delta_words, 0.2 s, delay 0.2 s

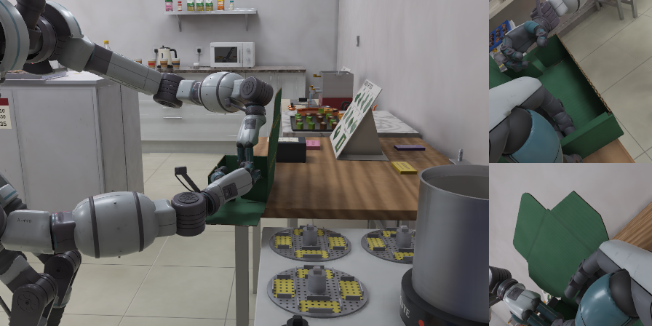R -34 357 1309, -4 1 100, 98 -20 4, 36, tips 29 33 153, 30 90 154, 7 90 154. L 7 404 1515, 3 99 14, 15 -15 98, 22, tips 22 -40 152, 30 -81 154, 6 -82 153. Base. Camera 492, 0 25 97, 100 1 0

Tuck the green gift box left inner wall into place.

R left 1 down 10 away 1 tipaway 1 open 7t492493501i500499500m499499500 L right 1 down 1 away 3 close 22t503477492i500518494m501509497 B500500500
